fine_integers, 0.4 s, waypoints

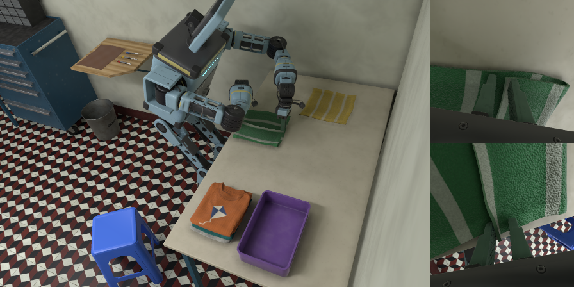R 293 7 804, 2 -27 -96, 7 -96 27, 20. L 521 42 807, 2 -27 -96, 8 -96 27, 18. Base. Camera 998 -1267 2118, -41 58 -70, 88 46 -13
29328,721,80401,28703,1082,168,1976,52053,4191,80660,28658,1202,66,1836,0,0,0

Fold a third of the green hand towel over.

29369,3600,81179,29282,1102,138,2776,52124,6996,81429,29235,1225,54,2836,-2,-20,-2
